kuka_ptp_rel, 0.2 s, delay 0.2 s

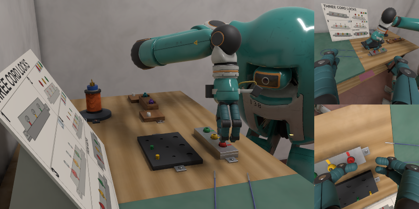R joints 106 39 -61 103 76 -92 46, 505 23 48, 18 14 -97, 77 60 23, 37, tips 0 -28 129, 12 26 130, -12 26 131. L joints 42 52 38 117 -69 90 -112, 452 270 216, 36 -87 -33, -91 -41 8, 126, tips 0 75 145, 12 -74 147, -12 -74 147. Torso joints 355. Base. Camera 1120 312 338, -75 -60 -29, -62 78 -2

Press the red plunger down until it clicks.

R: PTP_REL {A1 -0.37, A2 -0.07, A3 -0.23, A4 0.02, A5 -0.41, A6 0.29, A7 -0.01}
R: GRIP(36.8)
